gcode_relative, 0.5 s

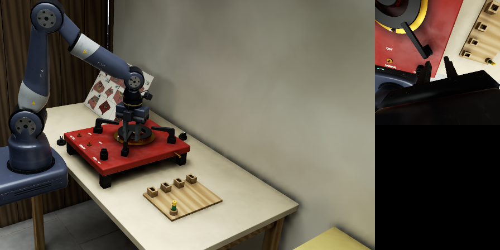R 371 -170 182, 0 0 -100, 55 -84 0, 34. Base. Camera -394 -1350 870, 60 69 -41, 78 -62 9

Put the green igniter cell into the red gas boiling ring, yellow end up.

G91 G1 X2.8 Y-135.2 Z-17.5 A0.1 B0.2 C-42.8 S33.8
